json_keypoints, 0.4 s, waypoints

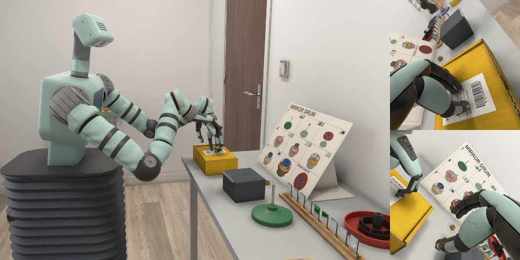R 540 -52 166, 24 4 -97, 96 16 24, 50, tips 12 8 105, 18 71 105, 4 71 105. L 577 80 76, -1 -5 -100, -50 87 -4, 22, tips 12 -22 104, 17 -56 105, 3 -56 105. Base. Camera 383 -1323 515, 8 97 -24, 100 -8 0
{"right": {"points": [510.8, -56.4, 282.6, 506.3, -57.5, 157.7, 573.3, -46.3, 174.9], "thumb": [12.2, 8.0, 104.6], "index": [17.6, 70.5, 105.1], "middle": [3.8, 70.8, 105.4]}, "left": {"points": [578.2, 86.1, 196.3, 566.1, 98.1, 75.6, 586.9, 61.9, 77.2], "thumb": [12.2, -21.9, 104.3], "index": [17.5, -56.2, 105.4], "middle": [3.3, -56.4, 105.0]}, "base": [0.0, 0.0, 0.000]}

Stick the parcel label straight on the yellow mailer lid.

{"right": {"points": [512.1, -55.9, 281.5, 507.4, -57.0, 156.6, 574.6, -45.8, 173.7], "thumb": [12.3, 7.7, 104.6], "index": [17.6, 70.1, 105.1], "middle": [3.9, 71.0, 105.4]}, "left": {"points": [565.2, 84.4, 206.2, 551.9, 95.2, 85.6, 572.6, 59.0, 87.3], "thumb": [12.8, -22.1, 104.4], "middle": [3.3, -56.2, 105.1]}, "base": [-0.3, -0.3, 0.000]}
